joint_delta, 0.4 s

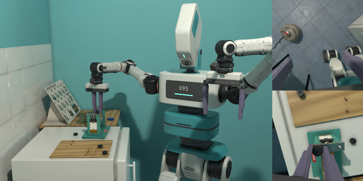R joints 67 125 -59 121 -73 94 -14, 202 -524 169, 0 -1 -100, 25 -97 1, 25. L joints -12 137 35 111 -42 87 -140, 353 263 298, 0 0 -100, 0 -100 0, 128. Torso joints 354. Base. Camera 1494 613 607, -82 -55 -18, -55 83 -1

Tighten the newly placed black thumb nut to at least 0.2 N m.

R435521528495525462997475 L500501501498501502500500 T499 B500500500
